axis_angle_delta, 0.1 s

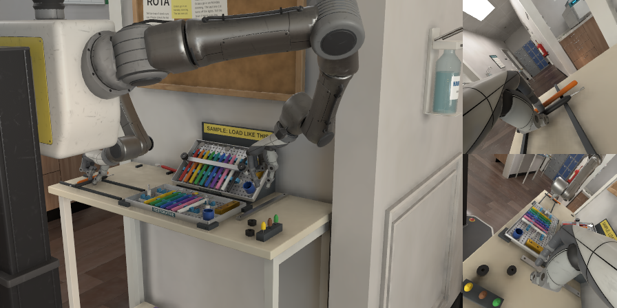R 474 -271 116, 0 0 -100, 0 100 0, 6, tips 16 33 134, 18 62 135, 7 48 68, -11 46 60. L 429 388 22, -1 44 -90, 1 -90 -44, 0, tips 17 -39 134, 17 -62 136, 7 -48 77, -11 -43 69. Camera -645 -1021 545, 77 59 -25, 60 -80 -1

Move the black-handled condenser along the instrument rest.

right position: 0.0 0.0 0.0; gripper: 0.5; thumb: 0.0 0.0 0.0; index: 0.0 0.0 0.0; middle: 0.0 0.0 0.0; ring: 0.0 0.0 0.0
left position: 0.0 0.0 0.5; gripper: 0.0; thumb: 0.1 -1.1 -0.4; index: 0.2 1.1 -0.4; middle: 0.0 0.0 -0.3; ring: 0.0 0.0 -0.3
